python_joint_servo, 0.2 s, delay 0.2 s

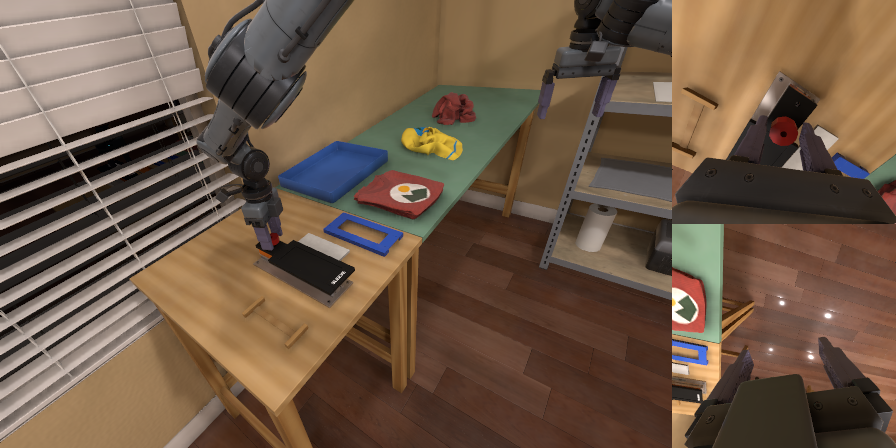R joints 20 -8 -36 89 16 -110 21, 463 17 298, 0 0 -100, 0 -100 0, 94. L joints -8 49 12 46 -60 -29 -62, 233 678 85, 0 0 -100, 100 -4 0, 46. Torso joints 757. Base. Camera -341 304 575, 77 27 -58, 24 -96 -12
right.servo_j([0.346, -0.138, -0.635, 1.553, 0.285, -1.925, 0.374])
right.gripper.move(0.094)
left.servo_j([-0.132, 0.857, 0.209, 0.794, -1.052, -0.506, -1.077])
left.gripper.move(0.046)
torso.move(0.757)
base.move(0.000, 0.000, 0.000)

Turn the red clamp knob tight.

right.servo_j([0.346, -0.138, -0.636, 1.553, 0.285, -1.925, 0.374])
left.servo_j([-0.111, 0.724, 0.517, 0.788, -1.052, -0.760, -0.363])
